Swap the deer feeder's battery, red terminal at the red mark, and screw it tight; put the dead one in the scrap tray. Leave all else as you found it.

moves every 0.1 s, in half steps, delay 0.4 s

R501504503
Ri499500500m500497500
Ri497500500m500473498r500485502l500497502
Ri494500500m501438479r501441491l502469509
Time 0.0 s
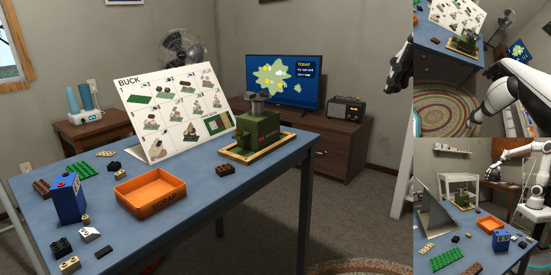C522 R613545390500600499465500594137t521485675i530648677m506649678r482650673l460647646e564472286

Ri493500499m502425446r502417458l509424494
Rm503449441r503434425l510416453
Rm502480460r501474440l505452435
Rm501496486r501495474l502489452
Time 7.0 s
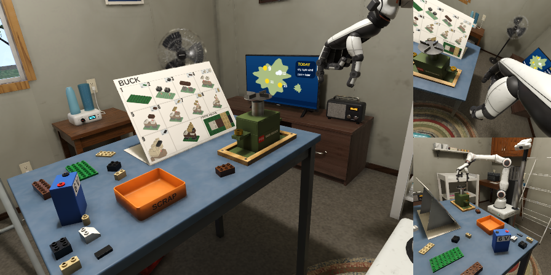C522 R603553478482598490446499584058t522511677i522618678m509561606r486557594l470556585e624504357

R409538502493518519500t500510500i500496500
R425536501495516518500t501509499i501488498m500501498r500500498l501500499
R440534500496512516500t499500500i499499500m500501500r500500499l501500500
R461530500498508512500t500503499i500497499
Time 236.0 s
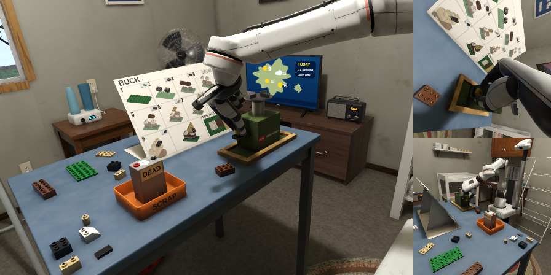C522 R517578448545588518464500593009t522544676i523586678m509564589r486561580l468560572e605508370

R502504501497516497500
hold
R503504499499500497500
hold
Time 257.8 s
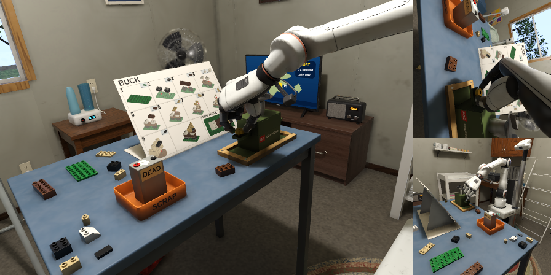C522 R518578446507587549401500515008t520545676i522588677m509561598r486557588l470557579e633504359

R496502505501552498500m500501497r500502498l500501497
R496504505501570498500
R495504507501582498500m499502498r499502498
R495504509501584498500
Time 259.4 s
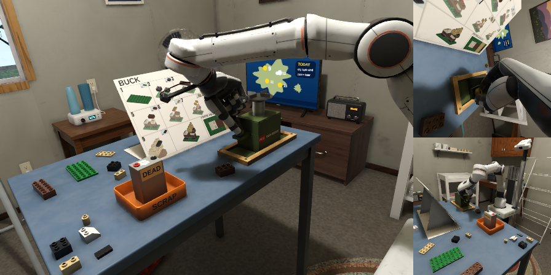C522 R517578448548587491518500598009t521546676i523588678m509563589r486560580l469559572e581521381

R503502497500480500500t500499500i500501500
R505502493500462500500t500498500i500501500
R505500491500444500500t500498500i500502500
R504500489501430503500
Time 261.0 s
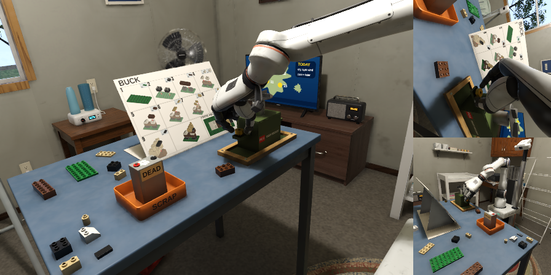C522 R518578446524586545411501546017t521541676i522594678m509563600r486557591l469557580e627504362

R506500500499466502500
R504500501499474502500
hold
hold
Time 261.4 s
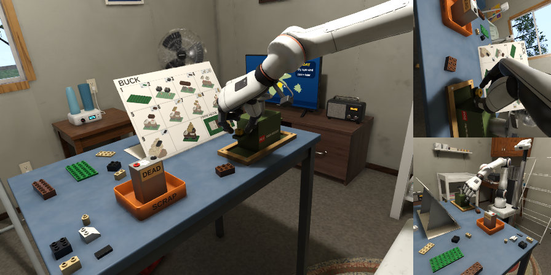C522 R518578446508586550401501515016t521541676i522594678m509562604r486557594l470556583e633504359

hold
Rt500502501i500497500
R502500501499502502500t500503501i500495500
Rt500504500i500495500
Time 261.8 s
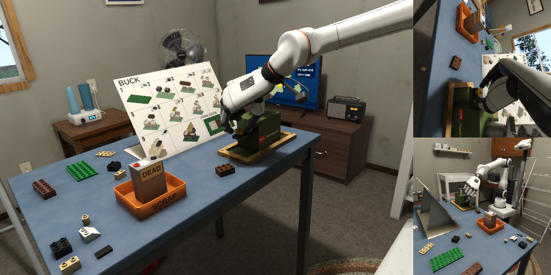C522 R518578446497586551400500493016t521540676i522594678m509562605r486557594l469555585e634504358

R502502501500504500500t500506500i500495500
R502502501500506500500t500502499i500499499
R500502500500508500500t501507498i501493498m500499499r500500498l501500499
R498504499500516500500t501512496i502488496m500499495r500500496l501501496
R498502499500528500500t501515496i502485496r500500496
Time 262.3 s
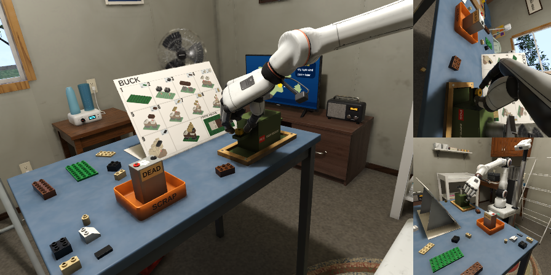C522 R518578446497587550400500494013t521542677i522590678m509562605r486557594l469555585e634504358

R498502499500534500500t502515496m500500495r500500496l501501496
R496502500500538500500m500500496r500500496l501501497
R496502500501542498500m500500496r500500496l501501497
R496502500501544498500m500500496r500501496l500501497
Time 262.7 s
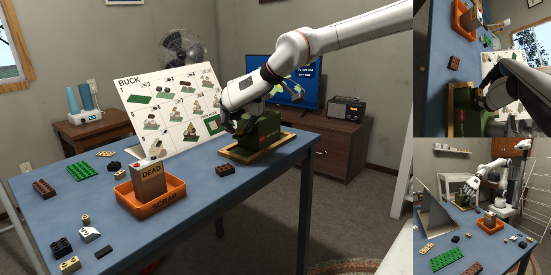C522 R518578446500587550400500500010t521544677i522589678m509562604r486557593l470555584e634504358

R497502501501544498500m500500496r499501496l500501497
R497502503503544499500m500500496r499501496l500501497
R496502505503554499500m500500496r499501496l500501497
R495502507501570498500
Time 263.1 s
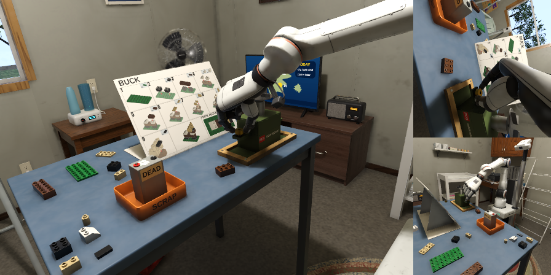C522 R518578446515587547405500530009t520545676i522588678m510562597r486557587l470557578e631504360

R495502509499582497500m499502498r500502498l500501498
R496504509501584498500
R499504508501580496500
R500502511500578496500m500500499r499502499
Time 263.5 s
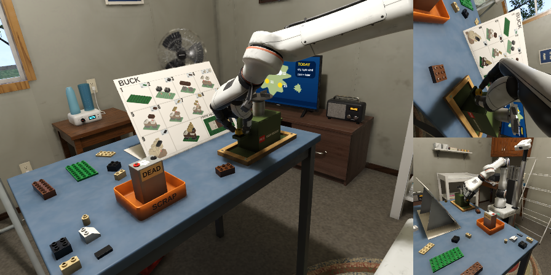C522 R518578447530587539421499561009t521545676i522588678m510562592r486558582l469559574e622504364

R501504509500576496500
R503502508500568496500
R504504506497546497500
R504504501497520497500
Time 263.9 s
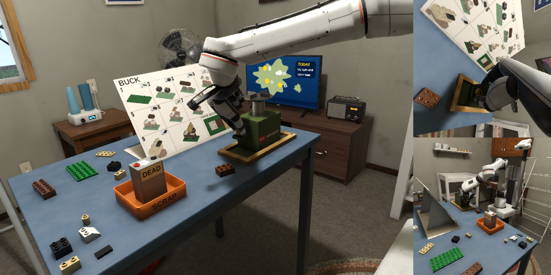C522 R517578447545587519462499593010t521545676i522588678m509564590r486560580l469560572e600510372

hold
hold
R505502498500496500500t503513496i502488496
R506502496500492500500t501506499i501494499
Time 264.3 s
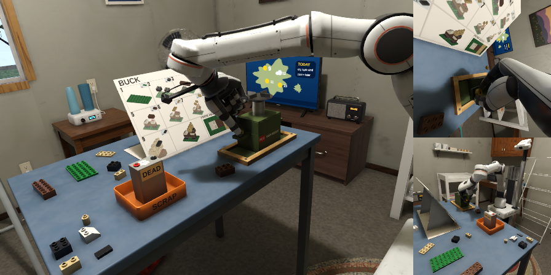C522 R517578448548587493516500599010t521545676i522588678m509564589r485561579l469560572e582520380

R504502495500476500500t499500500i500501500
R503502493498456499500t499499500
R506502490500438500500t499499500i499501500
R506502490501428503500t500498500i500501500
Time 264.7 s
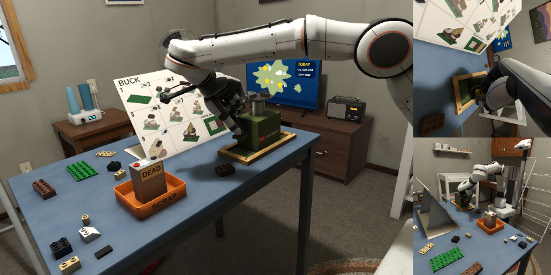C522 R517578448549587492517500598010t521545676i522588678m509564589r485561579l469560572e581520381

R507500488500424504500t500497500i500502500
R507500488500420504500m500499503r500499502l500499502
R509500488500416504500
R510500491500418504500m500499510r501497508l501497507
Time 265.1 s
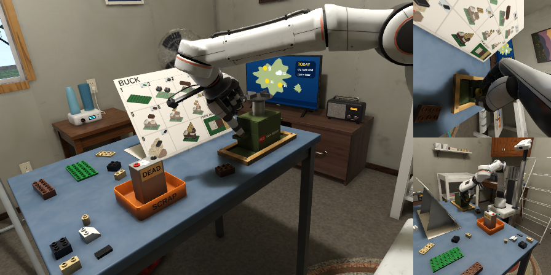C522 R517578447551586506487500599013t521543677i522590678m509564589r485561579l469560572e591514375

R511500494500434506500m500499507r501498505l502496506
R510500495498446506500i499500500r500496506l501498507
R508500497499454504500m500498505r500498505l501499505
R507500498499456504500l500501504
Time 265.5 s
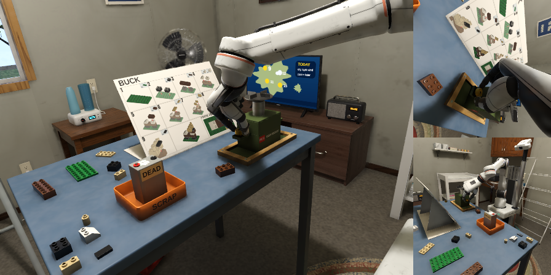C522 R518578447542586530440501580016t521540677i522592678m509563590r485560580l468559573e614505367

R509502499499456504500m500500503r500500503l501500502
R509500499499458504500m500501503r500501502
R506500500499462502500r500501502l500500501
R506500502499464502500m499501502
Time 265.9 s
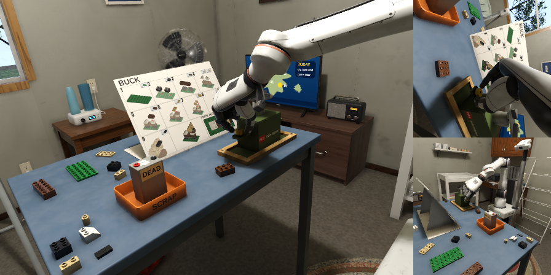C522 R518578446521586546408501540016t521540677i521593678m509561599r486556589l469555582e628504362

R506500502499466502500m499501502
R506500502499478502500m500501502
hold
R502502501497498501500
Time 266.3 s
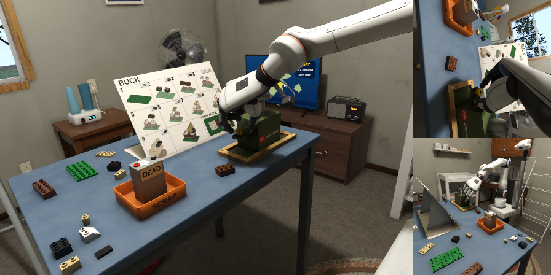C522 R518578446506586550401501510016t521540677i521593678m509560604r486556593l470555584e633504359

hold
hold
R500502500500502500500t501502500i501497500m499501500l501500500
Rt500505500i501494500
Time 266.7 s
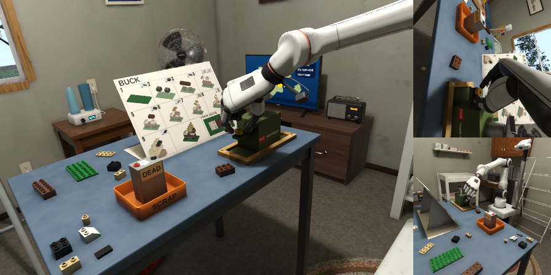C522 R519578446497586551400500493016t521540677i521593678m509561605r486557593l469556585e634504358

R500502500500502500500t500505500i501494500
R502502501499504502500t500505500i501494500
R502502501500506500500t501503499i500495499
R500502500500508500500t501509497i501490497m500500496r500501497l500500497
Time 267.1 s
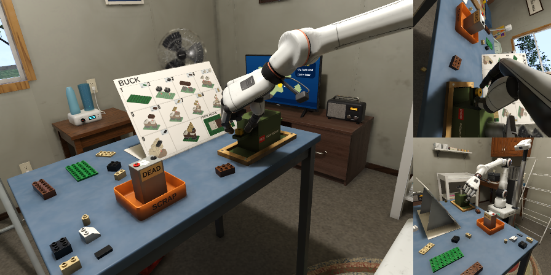C522 R519578446497587550400500494015t521541677i522593678m509561606r486557593l470556585e633504358

R500502500500518500500t501514496i501485495r500500496l501500496
R498502499500528500500t502515496i502485495m500500495r500500496
R498502499500534500500m500500495r499500496l501501496
R498502499500538500500r499500496
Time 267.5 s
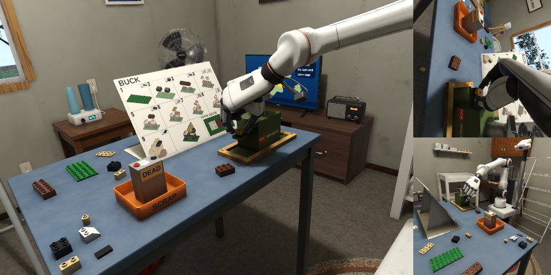C522 R518578446498587550400500496011t521543677i523589679m508562605r486557593l470556585e634504358

R496502499500540500500m500500496r500501496l500501497
R496502500501542498500t501513496m500500496r500501496l500501497
R496502500501542498500
R497502501503544499500m500500496r500501496l500501497
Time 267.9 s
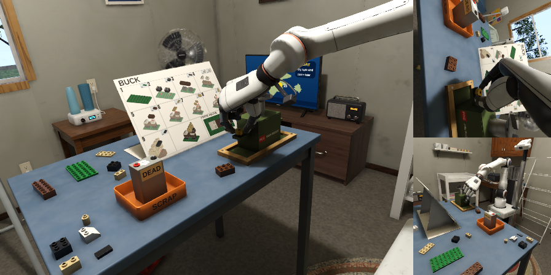C522 R518578446506587549401500512010t521545676i522588678m509563601r486557589l471556581e633504359

R497502503503552499500
R494502504501568498500m500501496r499502498l500501497
R493502506501580498500
R495502507501582498500m500501498r499502499
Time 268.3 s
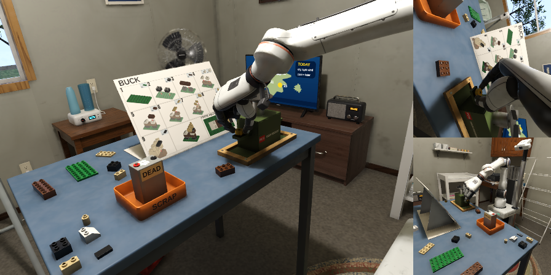C522 R518578447520587545409500541010t521545676i522588678m509563595r486558584l470558576e627504362

R497502507499582497500
R498502510499582497500
R501502509500576496500
R502502507500568496500
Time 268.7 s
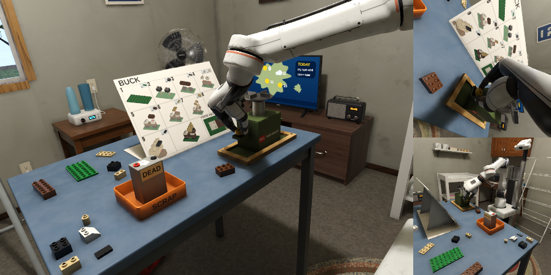C522 R518578447537587532435500576010t521545676i522588678m509564591r486559581l469559573e612506368

R502502505499548497500
R502502501497522497500
hold
R503502499499500497500
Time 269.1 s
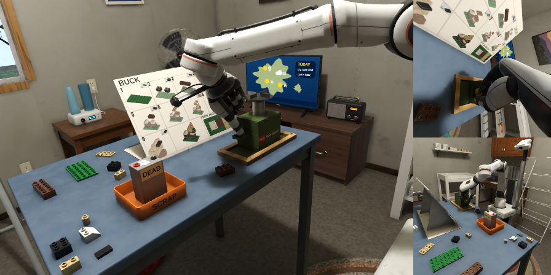C522 R517578448548587502496499600010t522545676i522588678m509564589r485560580l469559572e589515376

Rt501512497r500501499
R503502497500498500500t501506499i501493498
R503502497500496500500t500500499i500501500r500499500
R504500495500482500500t500499500r500499500
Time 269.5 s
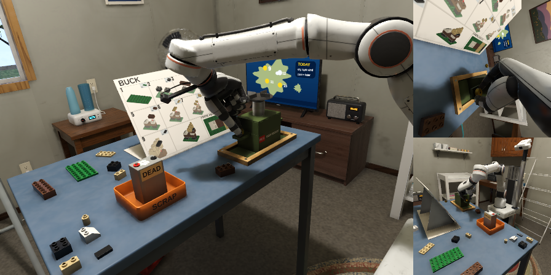C522 R517578448549587491518500598010t521545676i522588678m509564589r485560580l469559572e581521381

R504502495500464500500t500498500i500501500
R505500493500446500500t500498500i500501500
R504500491499430502500t500497500i500502500
R505500487500422504500t500498500i500503499m500500503r500499502l500499502
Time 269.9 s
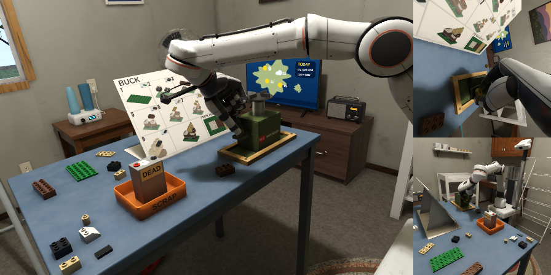C522 R517578448549587492517499599011t521545676i522589678m509564589r486561580l469559572e581520381

R507500488500418504500i499502500m500498509r500496505l501496504
R509500488500416504500i499501500m500499506r500498508l501498507
R510500491500418506500t500499501m500497507l501499504
R511500494500428506500m500498506r500500504l501500503
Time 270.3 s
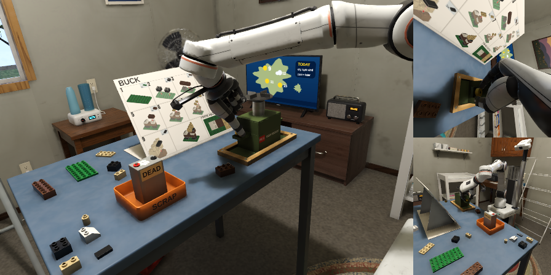C522 R517578448551586507486500599014t521542676i522591678m509564589r486560580l469559572e594512374

R510498495500444506500r500500503l501500502
R508500497499452504500m500500503r500500503l500500502
R507500498499454504500m500501503r500500503l500500502
R509500499499456504500r500500503l500500502
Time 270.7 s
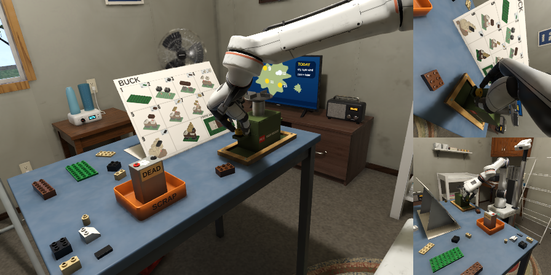C522 R518578447536586537427501568016t521540676i522594678m509562597r486557588l469556579e617505366

R509500499499458502500l501500503
R508500501499462502500m499501502
R507502503499466502500r500500501
R507500503499466502500m500501501l500500501
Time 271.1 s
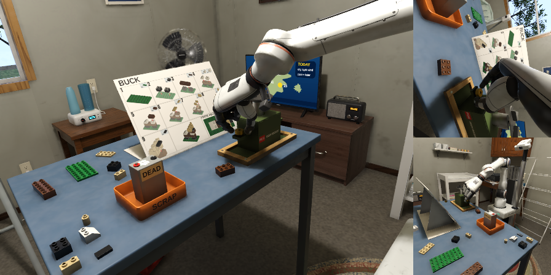C522 R518578446518586547406501534016t521540677i522594678m509560603r486557591l469556581e629504361

R504500501499472502500
hold
hold
hold
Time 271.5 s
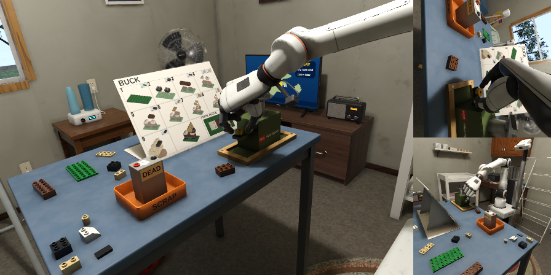C522 R519578446505586550400501509017t521540677i522594678m509561605r486557593l470556584e633504358

hold
hold
Rt500506500i500494500
R502502501500502500500
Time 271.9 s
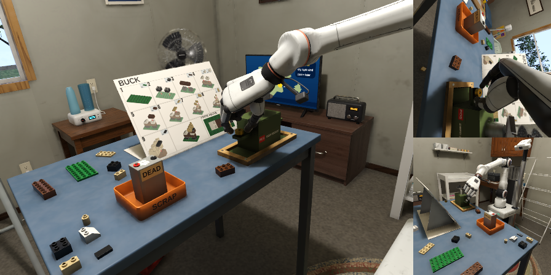C522 R518578446497586551400500493017t521540677i522594678m509562605r486557594l470556585e634504358

Rt500506500i500494500
R502502501499504502500t500501499i500498499
R502502501499506502500t501506498i501493498m500500498r500500498l501500499
R500502500500508500500t501512496i502488496m500499495r500500496l501500496
R498502499500518500500t501515496i502484496m500499495r500500496
R498502499500528500500m500500495r500500496l501501496
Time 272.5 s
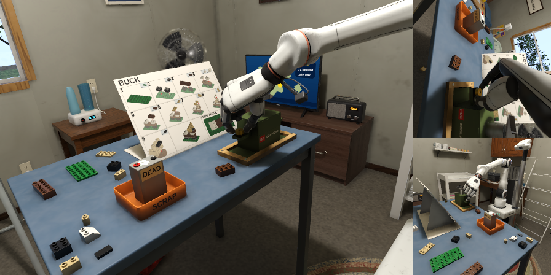C522 R519578446497586550400500494010t521544677i522589679m509562605r486557594l470556585e634504358

R498502499500534500500i502486496m500500495r500500496l501501496
R496502499500538500500t502514496m500500496r500500496
R496502499501540498500m500500496r500501496l500501497
R496502500501542498500m500500496r500501496l500501497
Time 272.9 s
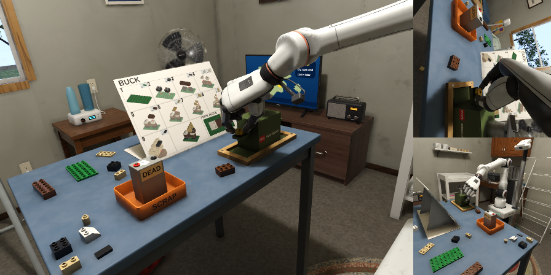C522 R518578447501587550400500502008t521546676i522587678m509561601r486557590l470556581e633504358

R496502500501544498500m500500496r500501496l500501497
R497502501500544500500m500500496r499501497l500501497
R497502503500552500500
R494502504501568498500m500501498r499502498l500501498
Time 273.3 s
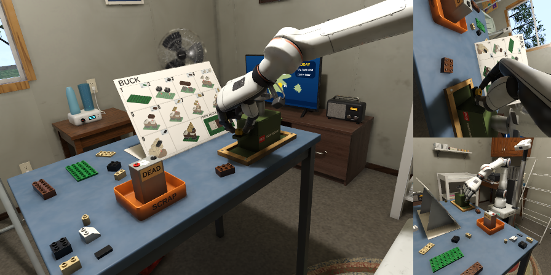C522 R518578447514587547404500529008t521546676i522587678m509562596r486557585l470557577e631504360

R493502506501580496500
R495502507501584496500m500502499r500502499
R497502507499582497500
R499502508499578497500
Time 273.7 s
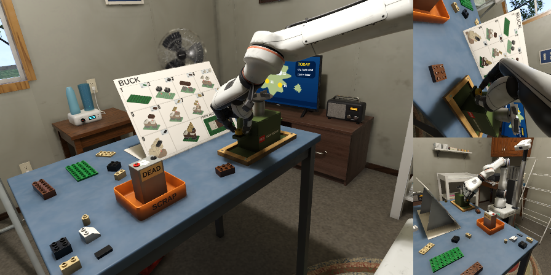C522 R518578447529587539420499560008t521546676i522588678m510562591r486558581l469559573e622504364

R501502509500574496500
R502502507500568496500
R502504505499550497500
R502504501497522497500
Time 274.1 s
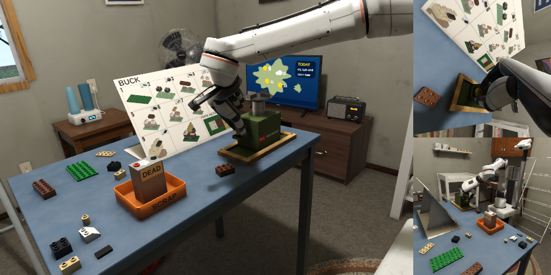C522 R518578447546587516468499595009t522546676i522587678m510564589r486560580l469559572e600509372

R503502499
R503502499499500497500
Rr500501499
R503502499500498500500t501506498i501493498
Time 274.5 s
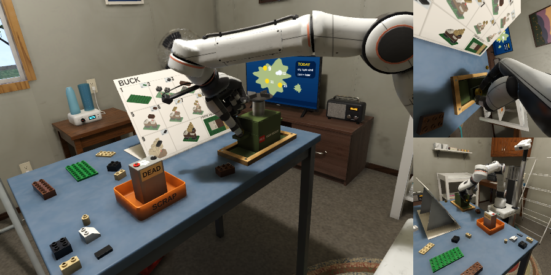C522 R517578448548587494513499599009t521546676i522587678m510564589r486560580l469559572e583519380

R503502497500494500500t500499500i500501500r500499500
R503502497500482500500r500499500
R504502495500464500500t500498500i500501500
R505500493500446500500t500498500i500502500
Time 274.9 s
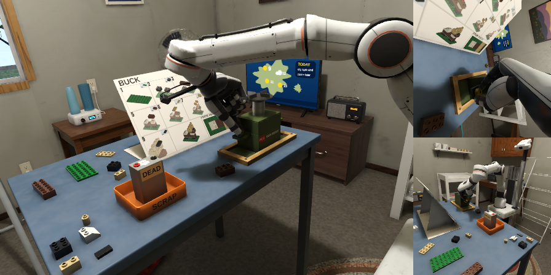C522 R517578448549587492518500598009t521546676i522588678m510564589r486561580l469559572e581521381

R504500489499430502500t500497500i500503500
R504500489500422504500t500497500
R506500490500420504500t500498500i500502500m500499502r500500502l500499501
R509500488500418504500m499501505r500500505l500499504
